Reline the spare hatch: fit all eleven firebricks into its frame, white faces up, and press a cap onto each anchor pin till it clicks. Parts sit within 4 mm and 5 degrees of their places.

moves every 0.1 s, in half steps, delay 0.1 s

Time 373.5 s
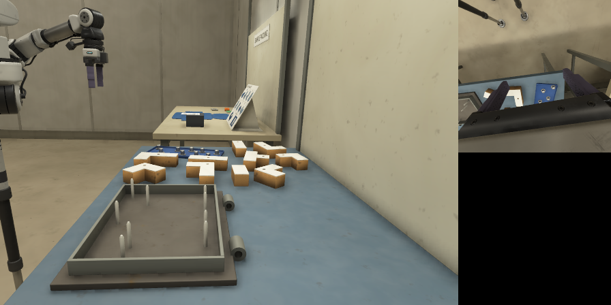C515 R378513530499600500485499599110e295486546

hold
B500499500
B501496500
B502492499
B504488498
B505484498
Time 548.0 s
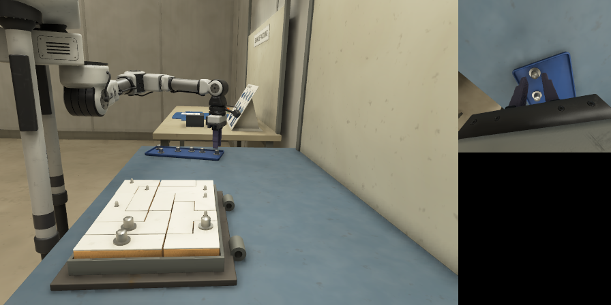C515 R491571540500600500473500404028e405510565

R500520500
R500512500
hold
hold
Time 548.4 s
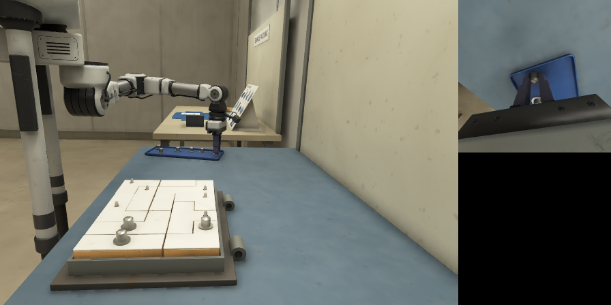C515 R491574540500600500473500404016e405511565

hold
R500502500
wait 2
R500478500
R501456494
R502448460
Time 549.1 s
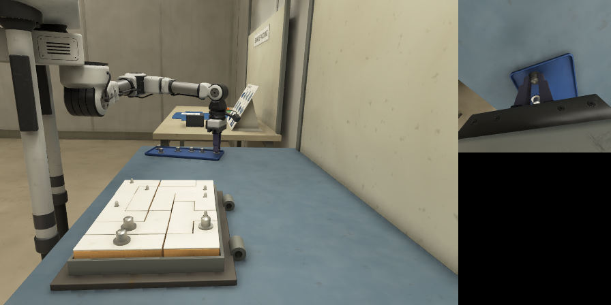C515 R491570539500600500473500404016e405509565

R501458416
R500470388
R501478377
R501484373498500499500
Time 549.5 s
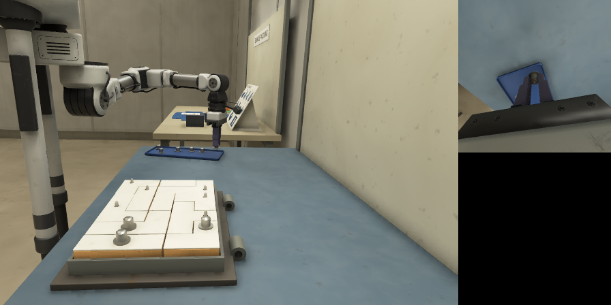C515 R491563518500600501473501404016e413503563

R501486370
R501484370
R502484371e585486467
R501484373
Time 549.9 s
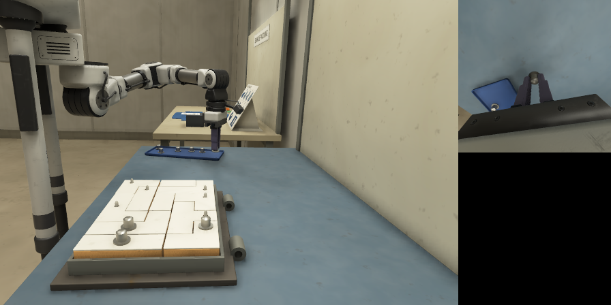C515 R491559488500600501473501404016e429499557

R500486372
R500484372
R502484371
R502484371
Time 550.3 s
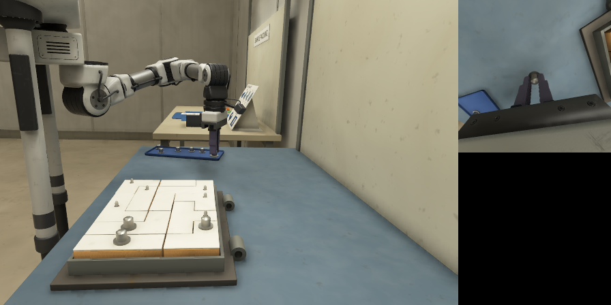C515 R491556464500600500473501404016e449495544

R501486373
R500488372
R500492372
R500496372
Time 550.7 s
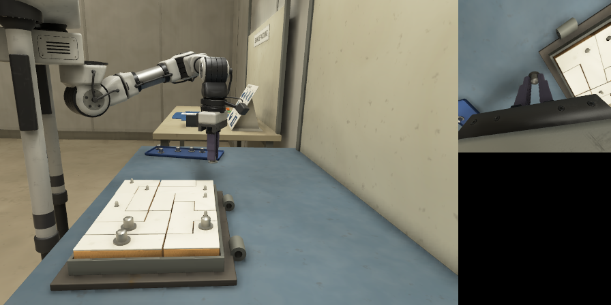C515 R491554433500600500473501404016e466491523

R501498373
R501498373
R502500371e544506383
R501502370e537512379
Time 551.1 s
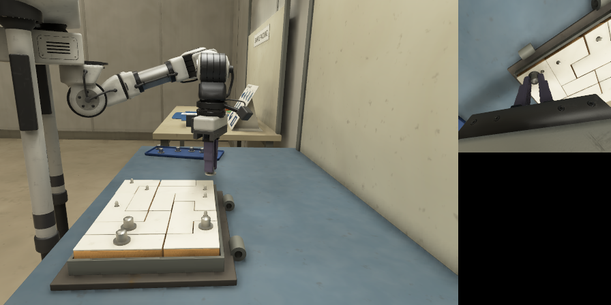C515 R491554410500600500473500404016e477490499

R501504375500500500500
R501508386
R503512403
R502512430
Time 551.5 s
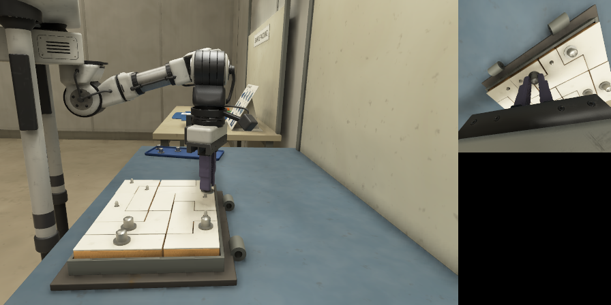C515 R491555383500600501473500404016e481493475

R501508453
R501504478
R501502494
hold
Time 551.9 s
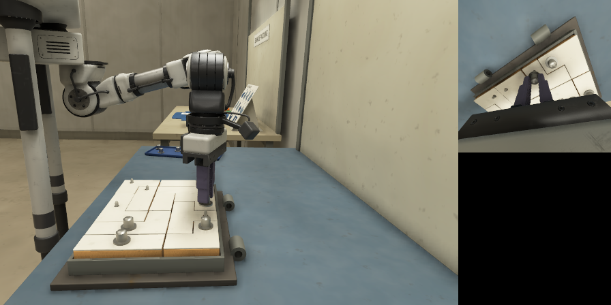C515 R491556379500600500473500404016e481494468

hold
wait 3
R500502500
R500506500
R500510500
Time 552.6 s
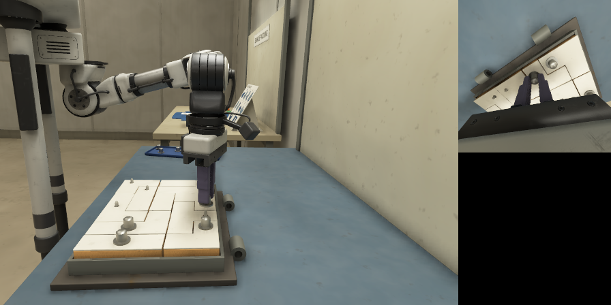C515 R491557379500600500473500404016e481495469

R500510500
R500510500
R498510499
R500510500
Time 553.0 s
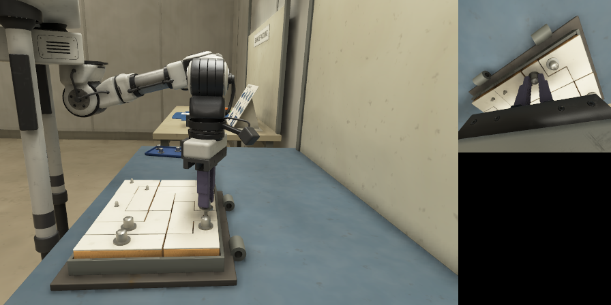C515 R491559379500600500473500404016e481496469

R500508500
R500508500
R500510500
R500510500
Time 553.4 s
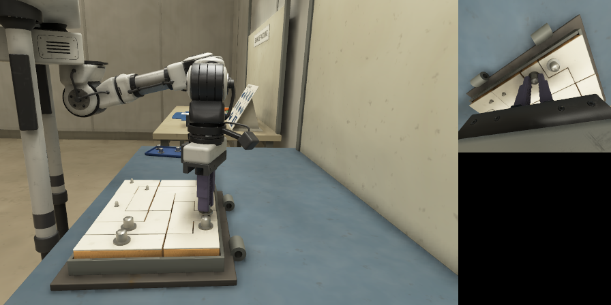C515 R491561379500600500473500404016e481496469

R500510500
R500510500
R500512500
hold
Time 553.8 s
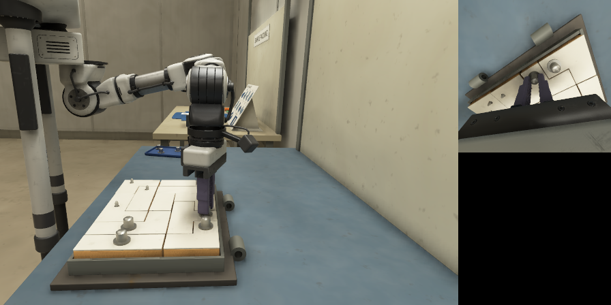C515 R491562379500600500473500404016e481497468

R500508500
R500502500
R500498500
R500496500
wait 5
R500500500
hold
hold
hold
R500500500500500500512
hold
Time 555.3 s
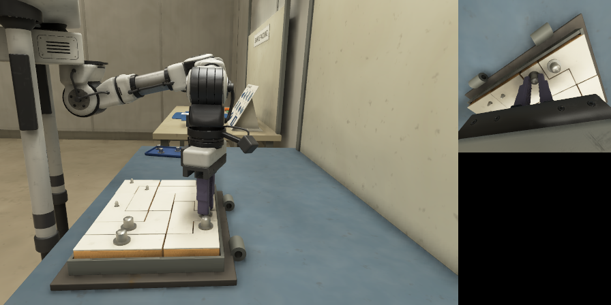C515 R491562379500600500473500404016e481497468

hold
hold
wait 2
R501492503
R502472505
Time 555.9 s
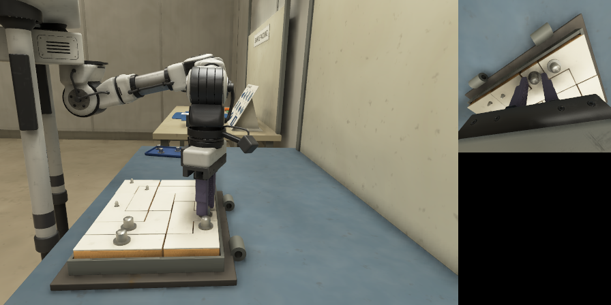C515 R491562379500600500473500404028e481497469

R504460525
R512468566
R517484601
R518492617
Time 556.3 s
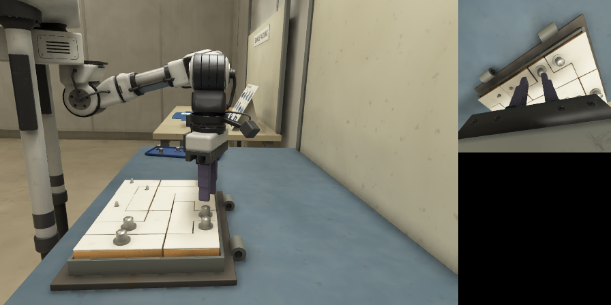C515 R493556388500600500473500404028e480493481

R512496619
R509498621
R504498621
R499498623
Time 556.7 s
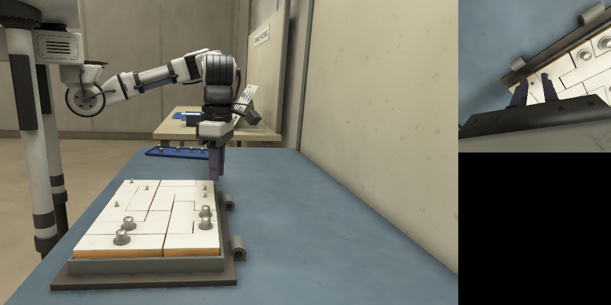C515 R495555417500600500473500404028e475491505

R495500621
R490502622e444508606
R485502622
R479504621
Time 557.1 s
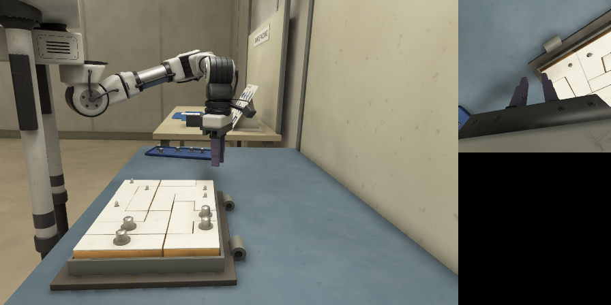C515 R494555440500600500473500404028e463492528

R474504618500500500500
R469506615
R464506615
R458508614
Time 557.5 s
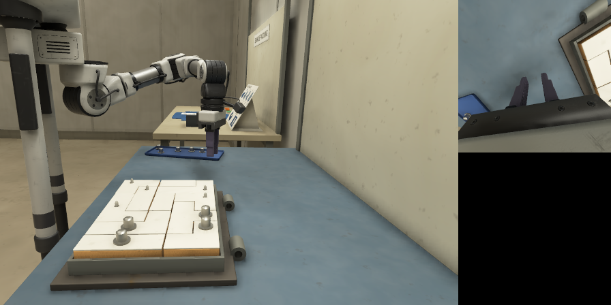C515 R488556465501600500473500404028e444493547

R452508613e390524567
R447510608
R444512606
R438512605
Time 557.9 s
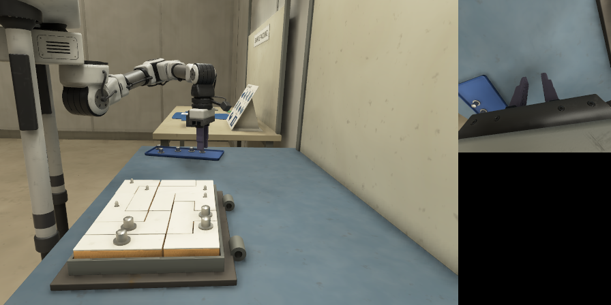C515 R478558488501600500473500404028e418498561

R433512600
R430512598
R426514596
R424516593
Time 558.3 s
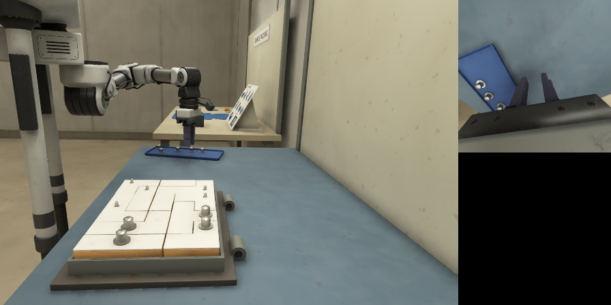C515 R462561512500600500473500404028e388504565

R420516588e362536481
R418516587e362534469
R419516581e372526459
R426514569e392524456
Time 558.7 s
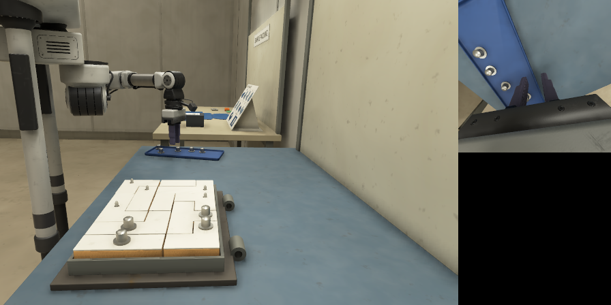C515 R445564531500600500473500404028e359510559

R438512555e419520460
R454510541
R472506526
R489502512
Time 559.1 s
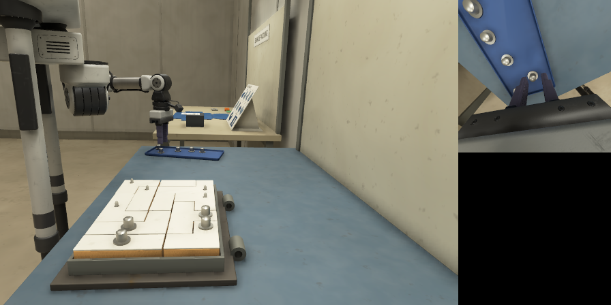C515 R435566539500600500473500404028e345514552

R498500504
hold
hold
hold
R500516500
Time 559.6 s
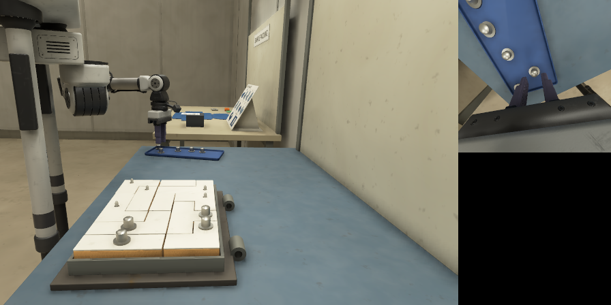C515 R434566540500600500473500404028e345514552

R502530501
R502534501
R500528500500500500472
R498520499
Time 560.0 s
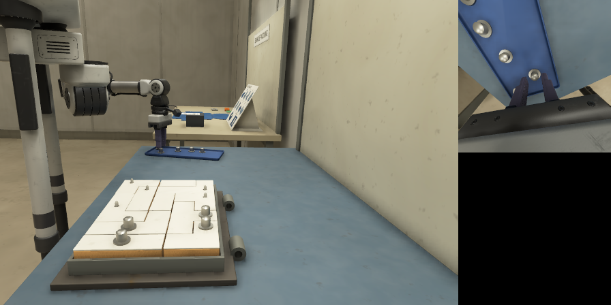C515 R435573540500600500473500404028e345517552

R500512500
hold
hold
hold
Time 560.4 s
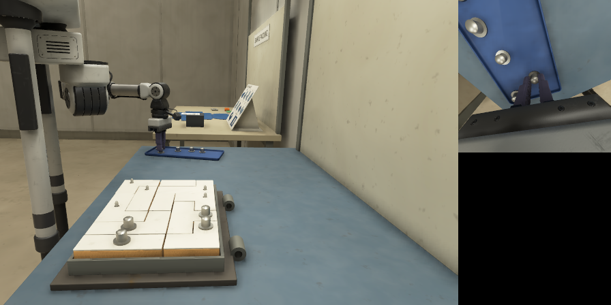C515 R434574540500600500473500404016e345517552

hold
R500480500
R505460496
R528452474
R556460449
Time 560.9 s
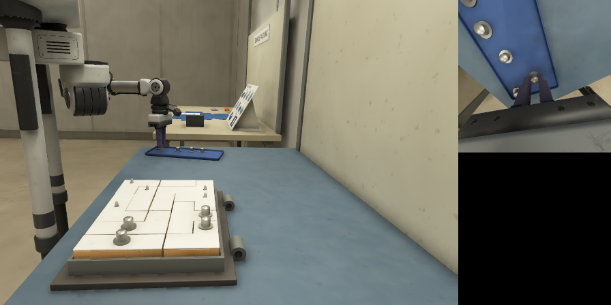C515 R437567538500600500473500404016e348514554

R575472430
R584484418
R584488409
R582490406
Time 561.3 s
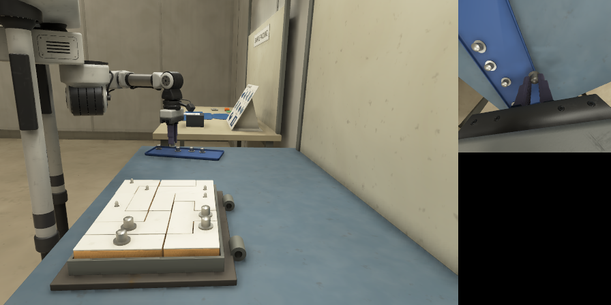C515 R453563521499600501473500404016e374507563

R578488404
R573488401
R568488398
R561488394
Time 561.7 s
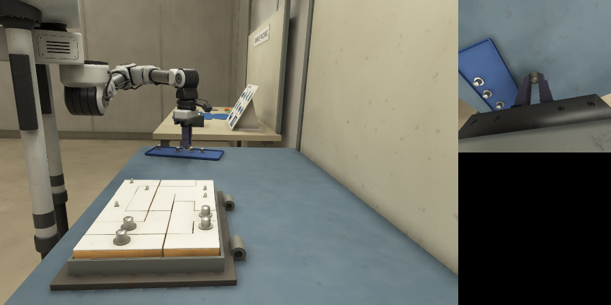C515 R469561500500600501473500404016e405500564

R554488390
R547486386e630480455
R537486383e623484447
R528486383
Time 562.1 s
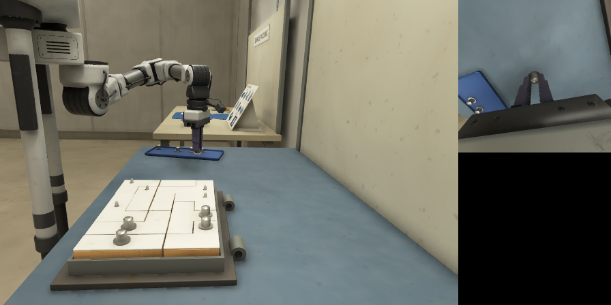C515 R479558476500600500473500404016e433496554

R518486380
R508486379
R497486377
R487486379
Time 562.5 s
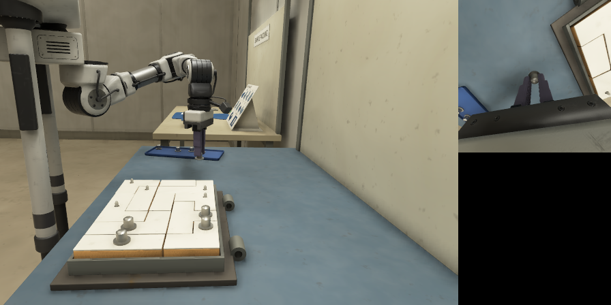C515 R480554447500600501473501404016e454490537

R474490381e576494407
R464494382e577520406
R456498385e568516401
R450498388
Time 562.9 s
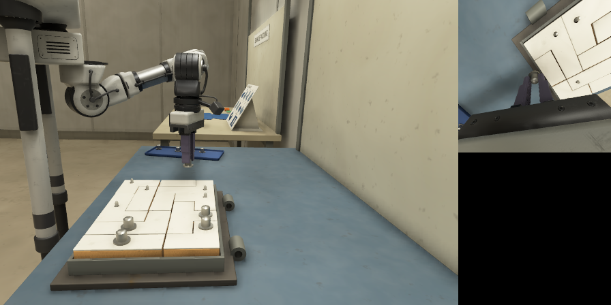C515 R473553426500600500473500404016e470491516

R441500392
R436500396e536494390
R431502401499500502500e537522388
R427506405e530526388
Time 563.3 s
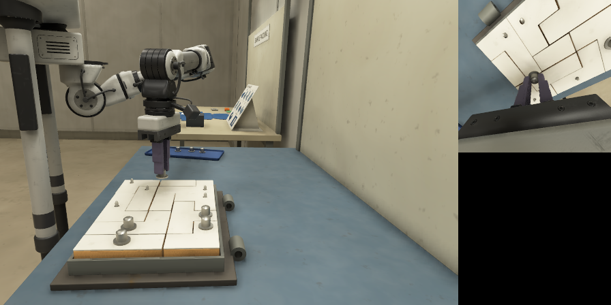C515 R460553404500600500473500404016e478490492

R432508417e516512397
R440510430
R456508448
R470506467
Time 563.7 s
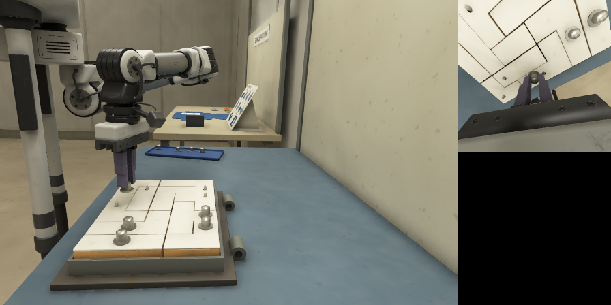C515 R447555389500600500473500404016e480491473

R486502483
R496502495
hold
hold
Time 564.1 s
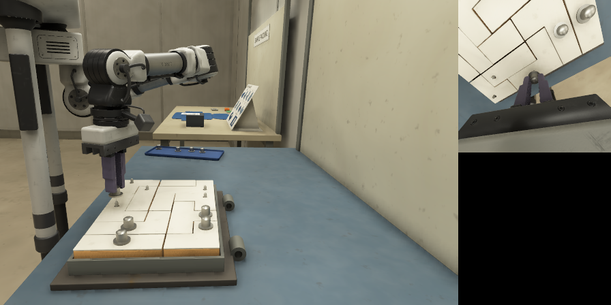C515 R445556387500600500473500404016e480491470

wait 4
R500504500
R497508501
R497508501
R499508502
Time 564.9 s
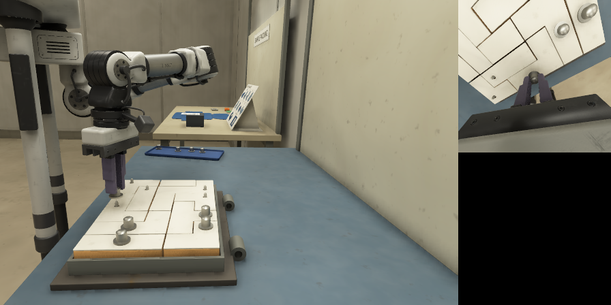C515 R445557387500600500473500404016e480492470

R499508502
R499508502
R500510500
R500510500
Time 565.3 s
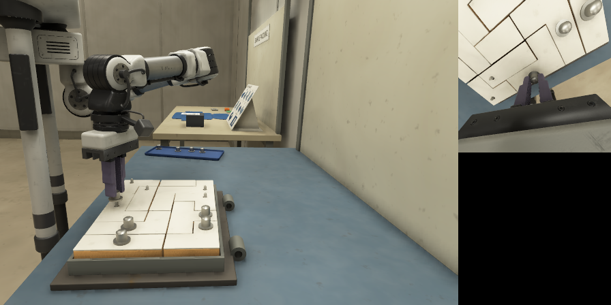C515 R445559387500600500473500404016e480493470

R498510499
R498510499
R498510499
R497510501
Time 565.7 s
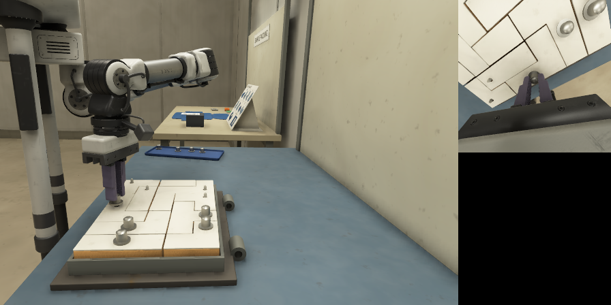C515 R445561387500600500473500404016e481493470

R497510501
R497512501
R497516501
R497514501
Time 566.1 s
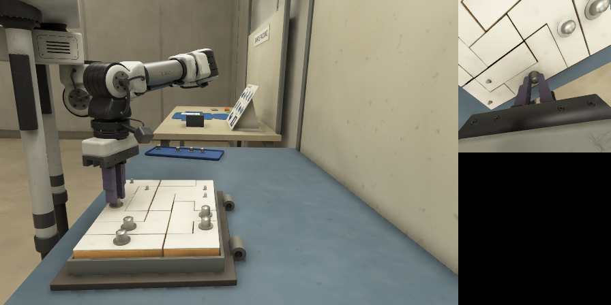C515 R445562387501600500473500404016e481494470

R497510501
R497504501
R497500501
R497498501
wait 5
R500500500500500500500
hold
hold
hold
R500500500500500500512
hold
hold
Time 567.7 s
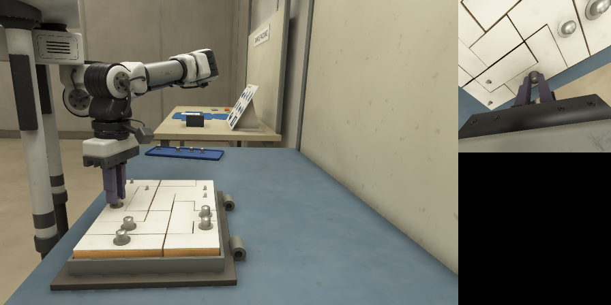C515 R445562387500600500473500404016e481494470

hold
hold
hold
R501492503
R501472507
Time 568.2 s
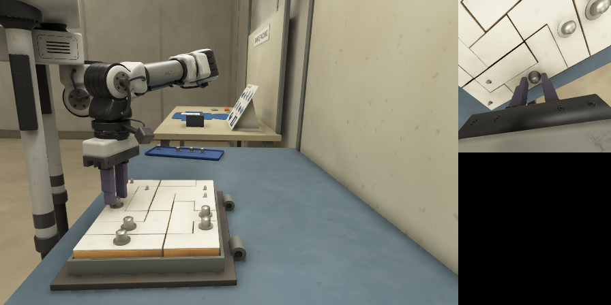C515 R445561387500600500473500404028e481493470

R508460527
R525470566
R540486602
R545494618
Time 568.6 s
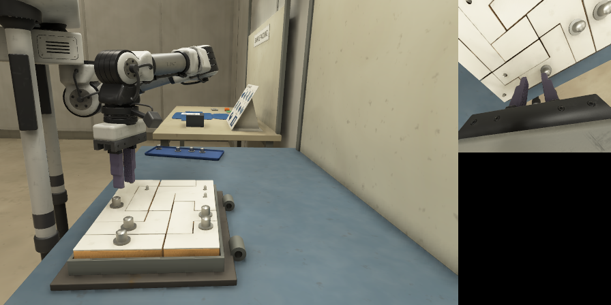C515 R450555400501600499473500404028e479491485

R544496620e474516639
R541498621e463522637
R540500622e451524635
R537502623
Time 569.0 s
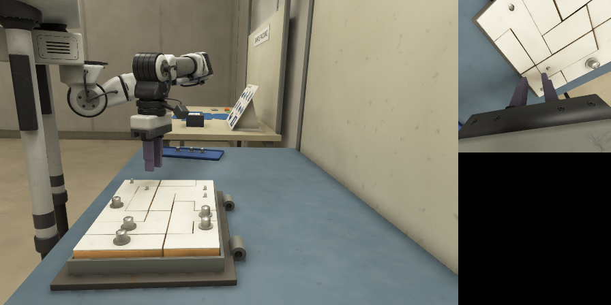C515 R460555428500600499473500404028e472495515

R534502624
R532504625
R531506627
R529506626e398536599
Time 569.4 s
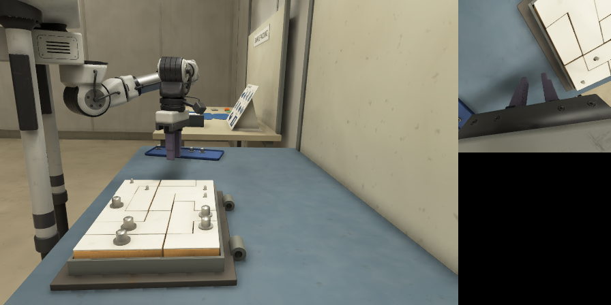C515 R466556451500600499473499404028e454501541

R526508626e392540589
R525510625e390540576
R522510626
R519512627
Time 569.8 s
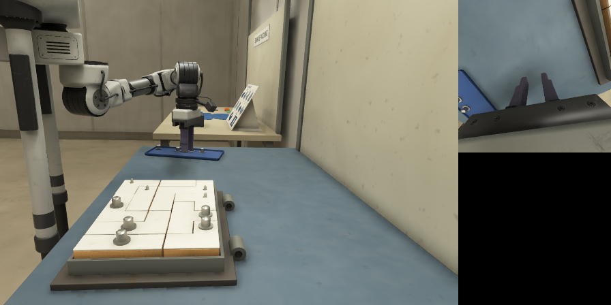C515 R471557478500600499473499404028e430509558

R517514626
R515514627
R514514629
R511516629e414528514
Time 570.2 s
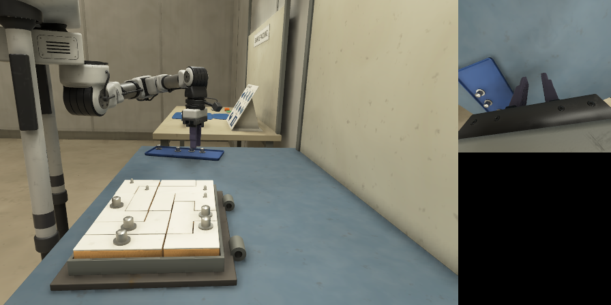C515 R475560505500600499473499404028e408515565

R507518627e424528509
R506520626
R504520621
R502518608
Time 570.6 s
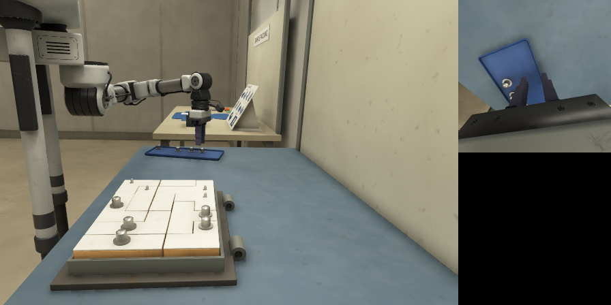C515 R476564534500600499473499404028e394520566

R501516590
R501512564
R502508542
R501504519
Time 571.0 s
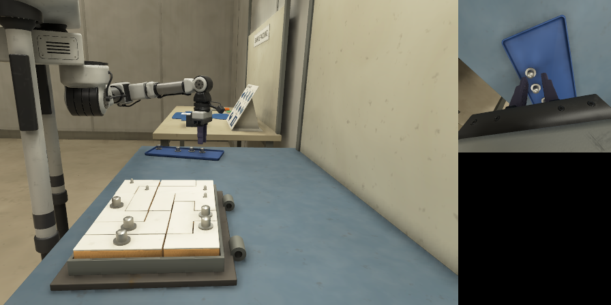C515 R476566546500600499473499404028e389521566

hold
hold
hold
hold
R502514501
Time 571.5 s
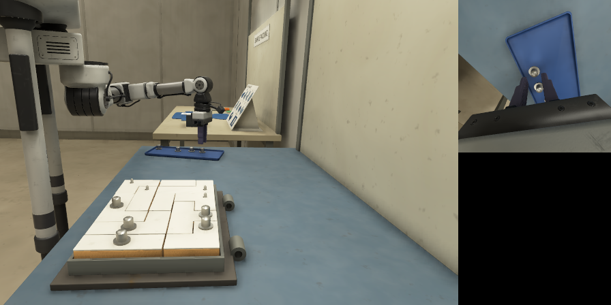C515 R476567546500600500473500404028e389521566

R502530501
R500534500
R498530499500500500472
R500520500
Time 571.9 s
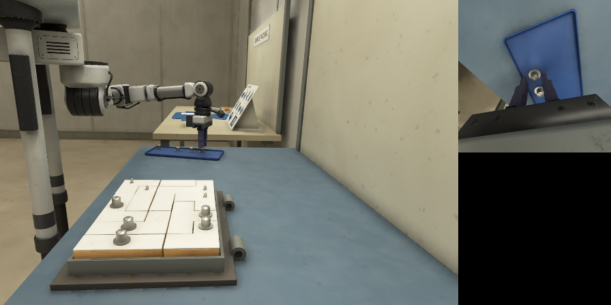C515 R476573547500600500473500404028e388524566

R500512500
hold
hold
hold
